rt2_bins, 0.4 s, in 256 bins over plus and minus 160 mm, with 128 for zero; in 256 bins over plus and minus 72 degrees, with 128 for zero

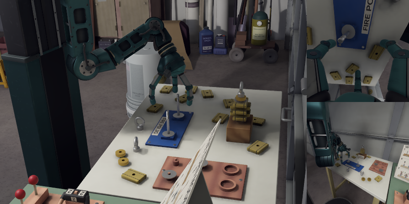R 281 187 60, 0 -1 -100, -98 18 0, 122, tips 0 -69 153, 60 35 153, -60 34 152. Base. Camera 904 -974 647, -47 78 -42, 87 50 -5

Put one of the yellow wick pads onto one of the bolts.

0 82 126 132 128 129 105 95 128 134 128 118 122 128 138 122 128 128 128 128
